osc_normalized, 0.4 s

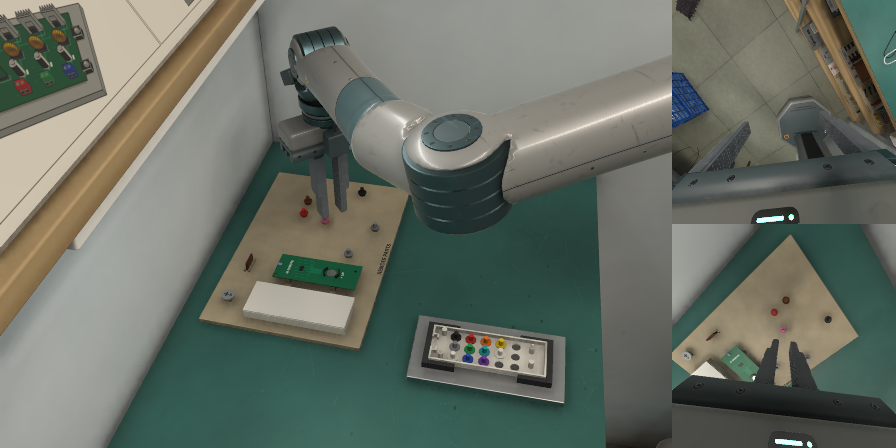R 277 -796 60, -1 1 -100, -92 39 1, 20. L 413 155 324, 0 0 -100, 0 -100 0, 128. Base. Camera 921 -188 785, -55 -52 -65, -65 76 -5

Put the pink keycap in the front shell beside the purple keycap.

[-0.012, -0.053, -0.052, 0.000, 0.000, 0.000, 0.69, 0.001, 0.002, -0.001, 0.000, 0.000, 0.000, -1.00, 0.000, 0.000, 0.000]
